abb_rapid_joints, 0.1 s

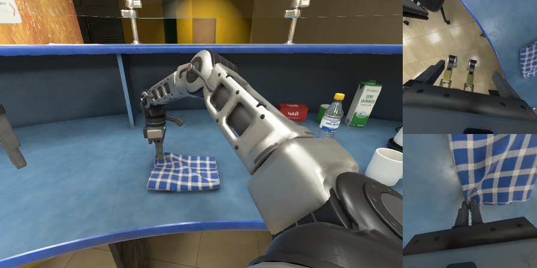R joints -66 147 15 49 -27 70 -55, 538 -437 33, -6 6 -100, -66 75 8, 8. L joints 126 5 -95 75 -55 97 -109, 402 -32 272, 0 0 -100, 0 -100 0, 110. Torso joints 256. Camera 93 -74 408, 52 -72 -46, -81 -58 0
T_ROB_R: MoveAbsJ [-66.4,146.9,14.8,49.1,-26.6,70.0,-54.8], vmax, fine, tool0;
T_ROB_R: g_MoveTo 7.7;
T_ROB_L: MoveAbsJ [125.7,5.4,-95.1,75.4,-55.1,97.5,-109.2], vmax, fine, tool0;
T_ROB_L: g_MoveTo 110.0;
Set_torso [255.5];

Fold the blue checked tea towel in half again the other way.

T_ROB_R: MoveAbsJ [-64.4,145.9,14.7,51.1,-26.7,70.2,-55.0], vmax, fine, tool0;
T_ROB_R: g_MoveTo 5.1;
T_ROB_L: MoveAbsJ [125.8,5.5,-95.1,75.5,-55.1,97.5,-109.2], vmax, fine, tool0;
